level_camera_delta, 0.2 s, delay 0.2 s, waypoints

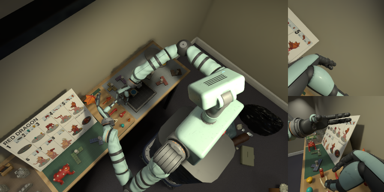R -60 1114 443, 2 65 -76, -100 -1 -3, 12, tips 13 22 105, 13 58 106, 5 36 62. L -132 999 428, 37 -12 92, 92 -3 -38, 81, tips 13 10 103, 18 -89 104, 3 -89 105. Base. Camera 1265, 6 91 40, 100 -6 0

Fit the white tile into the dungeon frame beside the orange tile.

R509485538506479511500t500499499i500500500m500500500 L500500500500500500500 B501500500
